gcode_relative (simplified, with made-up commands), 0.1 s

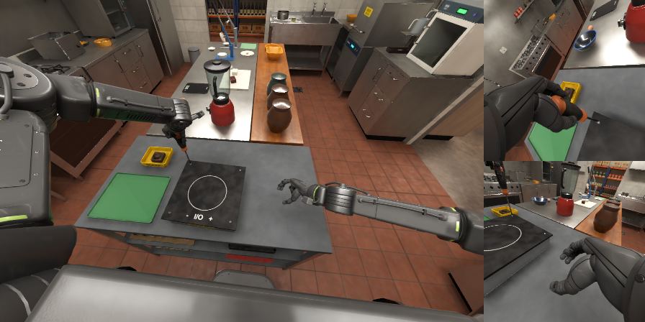R 416 -119 173, -10 52 -85, 98 21 1, 44, tips 13 11 105, 20 68 105, 6 68 105, -8 34 55, -18 33 50. L 583 306 256, -1 0 -100, -58 -81 0, 25, tips 14 -19 104, 20 -57 105, 5 -57 105, -9 -36 47, -18 -35 43. Base. Head 6 51. Camera 128 6 722, 62 6 -78, 10 -99 0

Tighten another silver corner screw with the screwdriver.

T2 G91 G1 X0.0 Y0.0 Z0.0 A-0.1 B0.0 C-9.8 S10.2
